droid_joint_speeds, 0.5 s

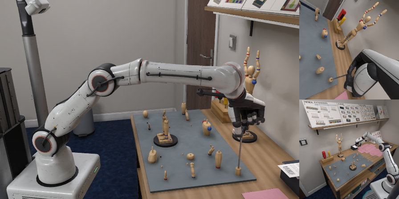R joints 4 39 53 11 78 -100, 807 64 186, 16 -8 -98, 46 89 0, 0, tips 24 53 154, 26 75 157, 9 62 95, -14 57 85, -30 58 77. Torso joints 383. Camera 626 -925 697, -16 92 -35, 99 16 -3

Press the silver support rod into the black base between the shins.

[0.00, 0.03, -0.20, -0.10, 0.18, 0.03, 1.00, 0.000, 0.000, 0.000, 0.000, 0.000, 0.000, 0.000, 0.004, -0.007, 0.001, 0.004, -0.007, -0.001, 0.003, -0.006, 0.000]
